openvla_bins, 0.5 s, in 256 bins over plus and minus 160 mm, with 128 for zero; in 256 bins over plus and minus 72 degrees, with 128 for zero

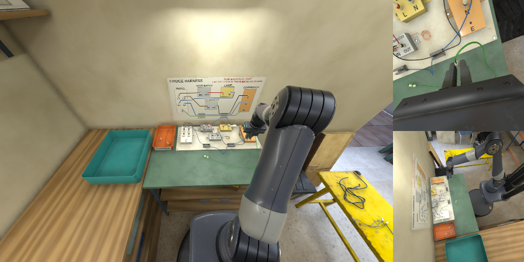R 316 34 795, 0 56 83, 100 6 -4, 10. Base. Head 0 45. Camera 728, 0 -71 -71

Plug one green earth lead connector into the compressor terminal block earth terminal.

167 122 165 155 92 98 1 128 128 128 128 128
